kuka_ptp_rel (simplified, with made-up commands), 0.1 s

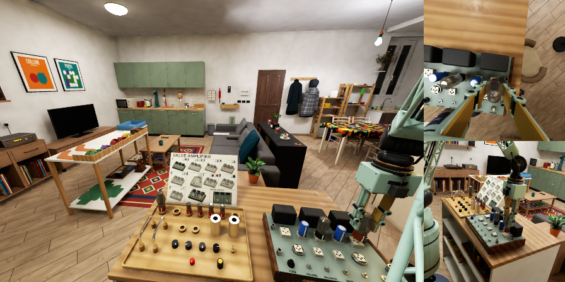R joints 60 17 121 0 42 -34, 318 -499 1052, 0 0 -100, -44 -90 0, 45. Torso joints 75. Base. Head -17 20. Camera 69 183 1545, 90 -27 -34, -29 -96 0

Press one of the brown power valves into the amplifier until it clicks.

PTP_REL {A1 0.00, A2 0.19, A3 0.13, A4 0.00, A5 -0.31, A6 0.00}
GRIP(35.3)
